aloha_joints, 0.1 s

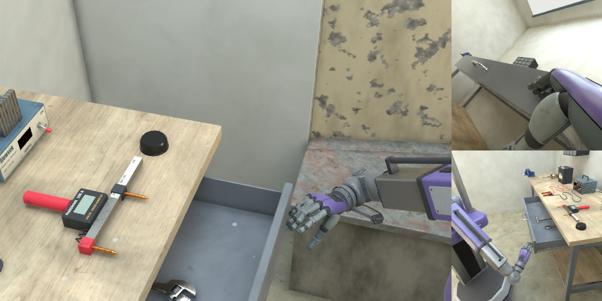R joints -3 53 131 90 -103 -127, 467 248 719, -20 85 -48, -11 47 87, 93, tips 15 -10 122, 21 103 119, 4 105 123, -10 104 120, -24 100 99. Torso joints 591. Camera -246 824 1776, 66 -35 -66, -48 -88 -1
[-0.058, 0.917, 0.131, 1.578, -1.793, -2.217, 1.00, 0.015, -0.010, 0.122, 0.021, 0.103, 0.119, 0.004, 0.105, 0.123, -0.010, 0.104, 0.120, -0.024, 0.100, 0.099, 0.591]

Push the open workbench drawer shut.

[-0.122, 0.937, 0.146, 1.665, -1.670, -2.219, 1.00, 0.015, -0.010, 0.122, 0.021, 0.103, 0.120, 0.004, 0.105, 0.123, -0.014, 0.106, 0.119, -0.031, 0.103, 0.098, 0.591]
